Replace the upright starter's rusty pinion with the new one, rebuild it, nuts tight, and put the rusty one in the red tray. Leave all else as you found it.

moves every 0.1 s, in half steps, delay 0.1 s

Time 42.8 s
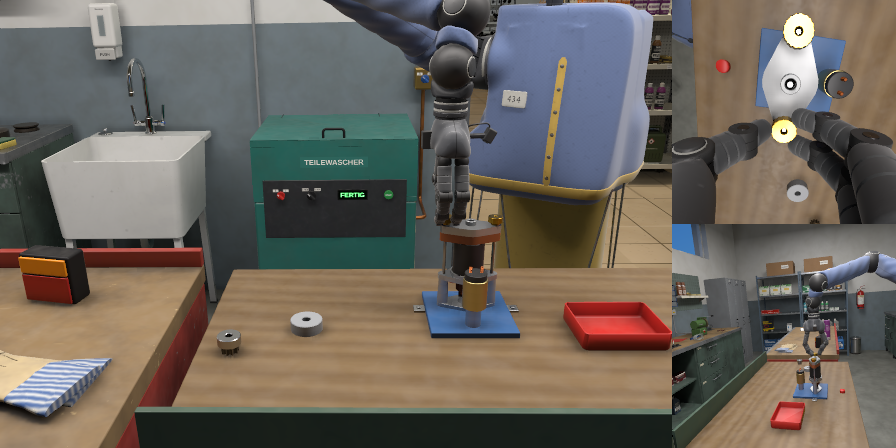C520 R550593517500600500507500400017t500476677i515517679m485515678e488477602

R504498499501404502500t500519493i500484494m500487495e513478501
R504496502500400500500t500520492i500483493m500486494
R504496502500400500500t500522490i500483492m500485493e512478504
R503498501500404500500t500522490i500482492m500484493
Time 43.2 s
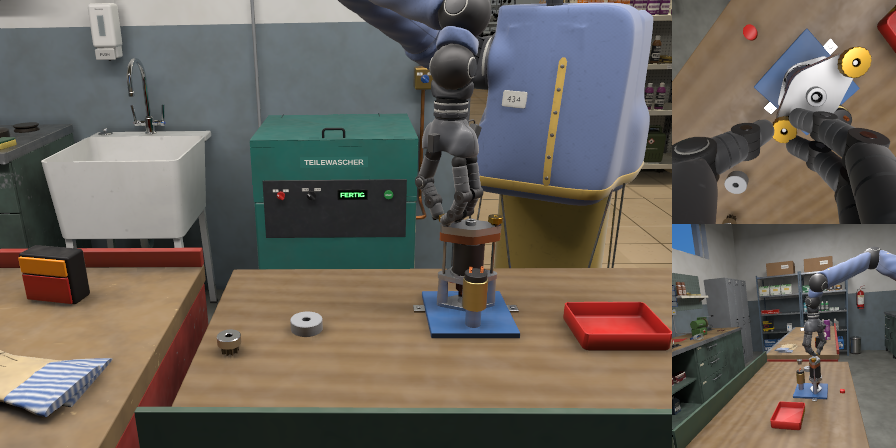C520 R550593517500600500568500427013t500479676i515514678m485514677e491472602

R504496502500406500500e504494499
R504496502500406500500
R504496502500402500500
R504496502498400501500e517476500
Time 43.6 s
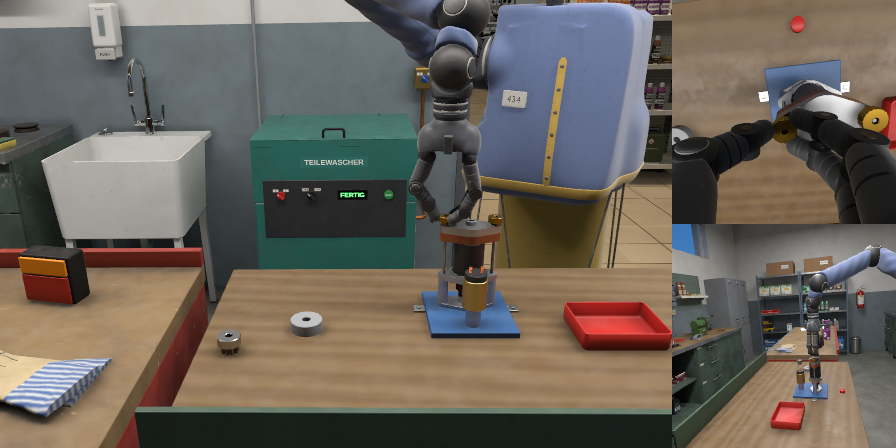C520 R550593517500600500599500487012t500479676i515514678m485513677e492470603

R504496502498400501500
R504496502500400500500
R504496502500400500500e522476500
R504496502498400501500
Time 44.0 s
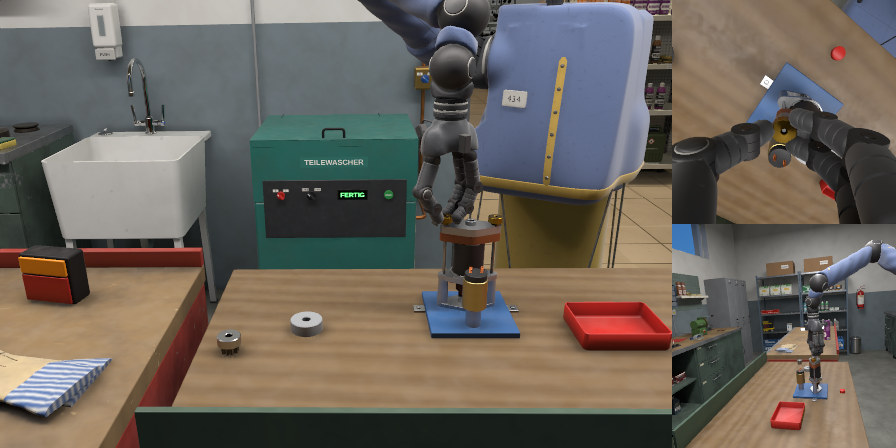C520 R550594517501600500583499556012t500479676i515514678m485513677e496464604

R504496502498398501500
R504496502500396500500e524474500
R504498502501396502500
R504498502498396501500
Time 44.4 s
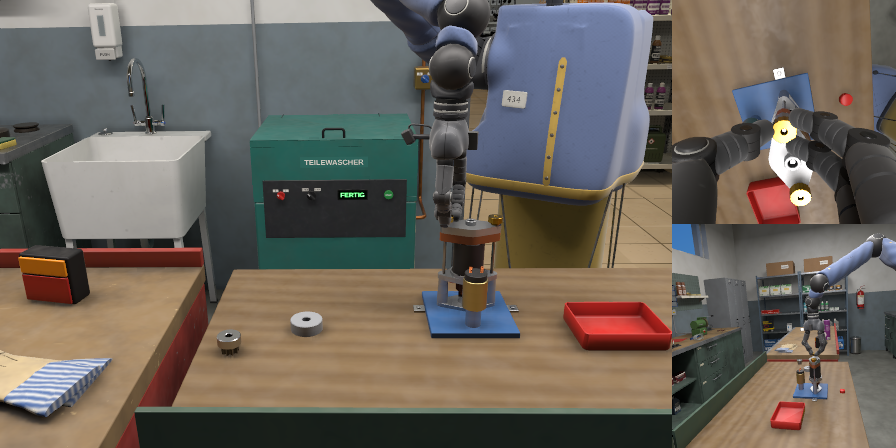C520 R550593517500600500523499597012t500479676i515514678m485513677e501458604

R501498502498396501500e524474500
R501498502500396500500
R503496501500396500500e532472498
R503498501500396500500
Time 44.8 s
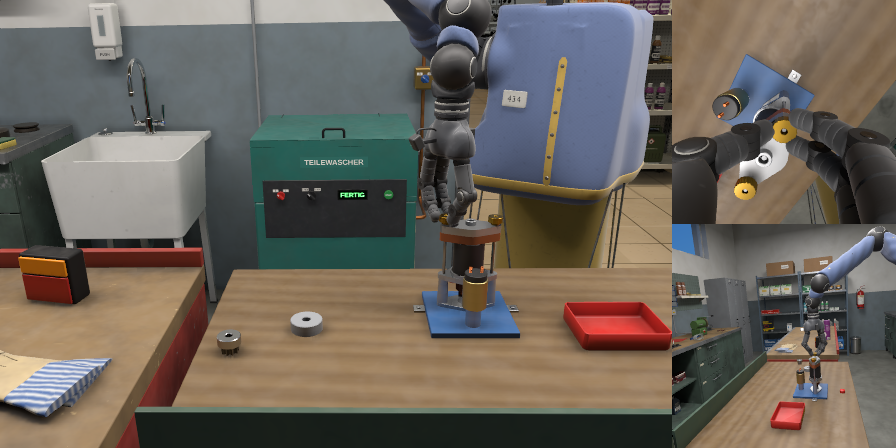C520 R550593517500600500451500587012t500479676i515514678m485513677e507452604

R503498501498394501500
R503498501500396500500e531474499
R501498502500394500500
R503498501500394500500e537474497
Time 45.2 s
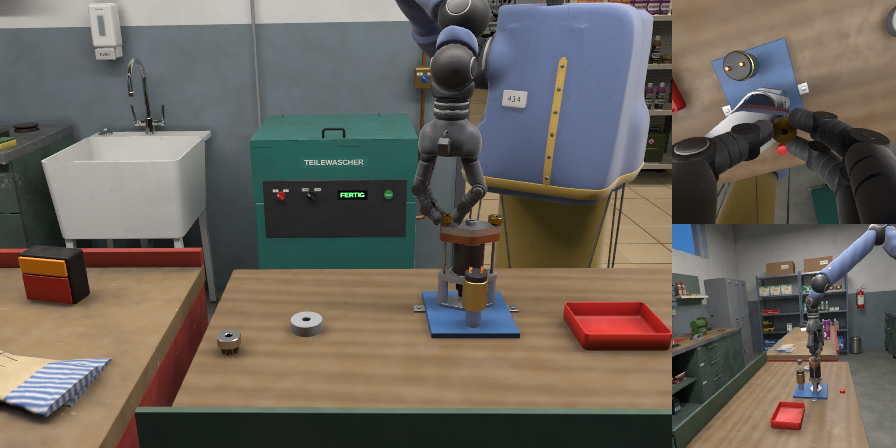C520 R550593517500600500404500529012t500479676i515514678m485513677e514446605

R503498501500396500500
R503498501500396500500
R503498501500396500500e538478496
R503498501500410500500
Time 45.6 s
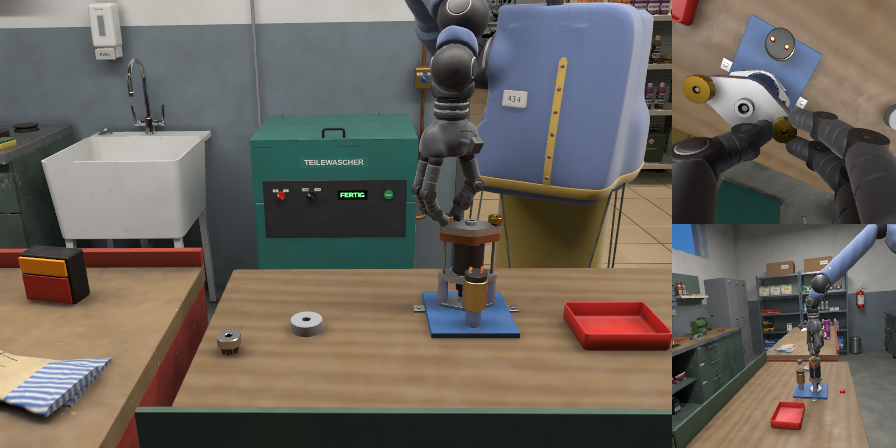C520 R550593517500600500411500455012t500479676i515514678m485513677e522440604

R504498502500450500500
hold
hold
R503496501t500519492i500484493m500487495
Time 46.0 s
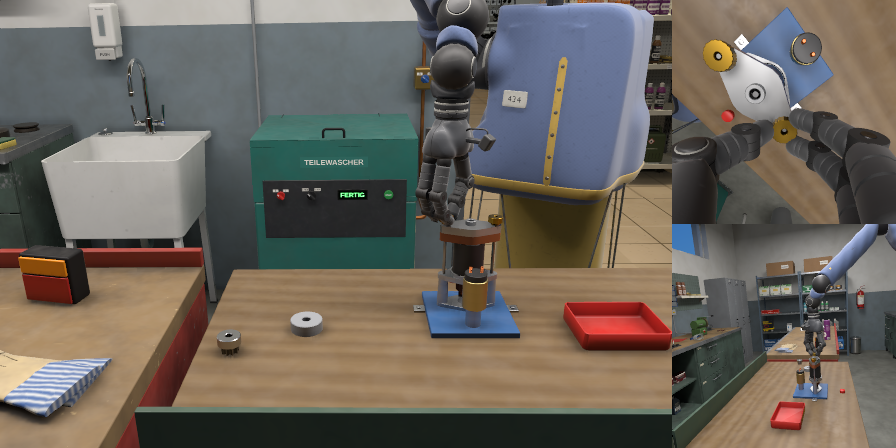C520 R550593517500600500429500430012t500479676i515514678m485513677e527437605

R503494501500504500500t500508497i500493497m500495498e480512499
R503492501500508500500t500499500i500501500m500501500e477514501
R503488501500516500500t500498500i500502500m500501500e482510502
R504490502500548500500t500497500i500503500m500503500e478512500
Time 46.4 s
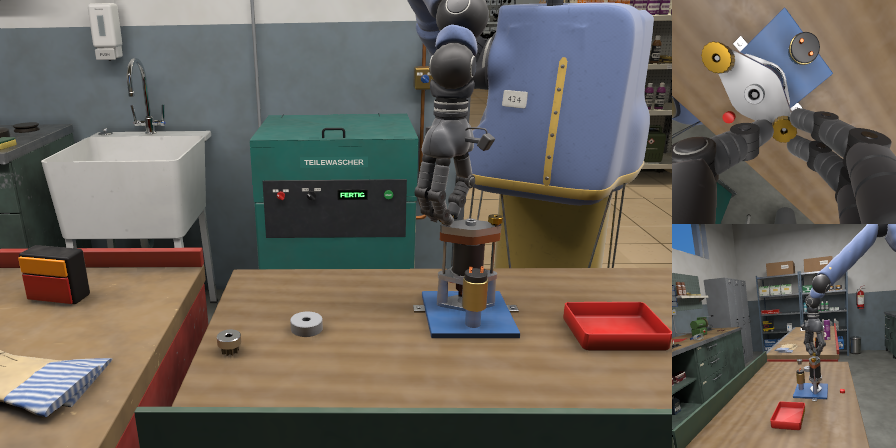C520 R550593517500600500427500432014t500478676i515515678m485514678e524438605

R506492501500580500500t500497500i500503500m500504500e466522499
R503498501500598500500t500496500i500509500m500509500e459532496
R502500499500602500500t500499500i500509500
R503498501500604500500m500506500
